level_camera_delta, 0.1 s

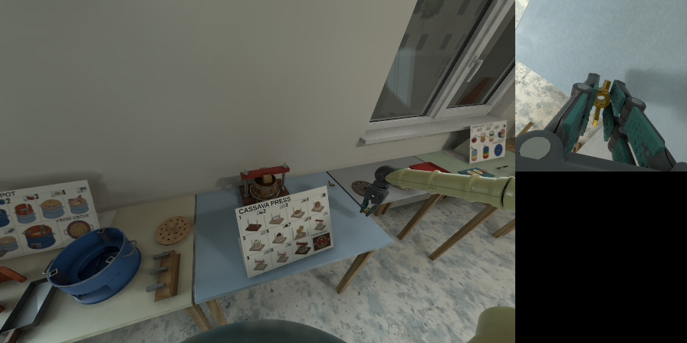R 570 700 600, 0 100 -1, -61 0 79, 17. Base. Camera 778, 0 60 80, 100 0 0

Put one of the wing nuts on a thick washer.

R500498500500500500483 B500500500
